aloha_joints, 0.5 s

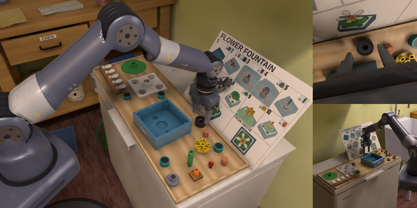R joints 32 64 54 0 62 -7, 566 -320 59, -1 0 -100, -42 -91 0, 59. Torso joints 508. Base. Camera -121 -560 746, 63 40 -67, 54 -84 0
[0.563, 1.124, 0.934, -0.006, 1.086, -0.126, 0.54, 0.508, 0.000, 0.000, 0.000]

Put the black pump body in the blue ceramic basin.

[0.569, 1.175, 0.916, 0.005, 1.056, -0.138, 0.34, 0.508, 0.000, 0.000, 0.000]
